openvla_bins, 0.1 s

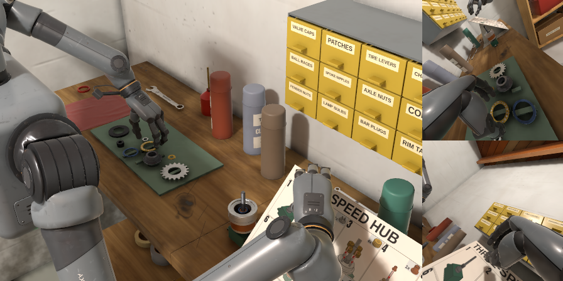R 181 94 1032, 19 2 98, 4 -100 1, 12, tips 17 32 124, 25 61 124, 6 61 124, -14 61 121. L -181 -6 1560, 5 83 55, -81 -29 51, 58, tips 17 -9 123, 27 -84 125, 6 -84 125, -13 -40 67. Base. Camera 1780, -5 -84 -54

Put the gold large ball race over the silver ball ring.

128 128 128 128 128 128 33 128 128 128 128 128 128 128 128 128 128 128 128 128 132 131 128 128 128 155 128 128 128 128 128 128 128 128 128 128 128 128 128 128 128
